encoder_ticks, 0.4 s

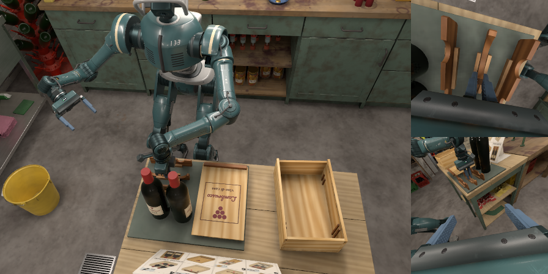R joints 20 45 4 103 -80 87 -49, 464 -261 171, 29 82 -50, 94 -33 0, 110. L joints 73 25 -75 74 -107 93 -35, 549 144 39, 0 1 -100, -99 -16 0, 11. Torso joints 328. Base. Camera 1136 562 1158, -57 -23 -79, -30 95 -5
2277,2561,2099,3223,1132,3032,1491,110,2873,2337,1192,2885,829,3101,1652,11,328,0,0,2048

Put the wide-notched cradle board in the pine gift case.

2278,2561,2099,3224,1132,3032,1492,110,2902,2355,1205,2917,841,3130,1663,0,328,0,0,2048
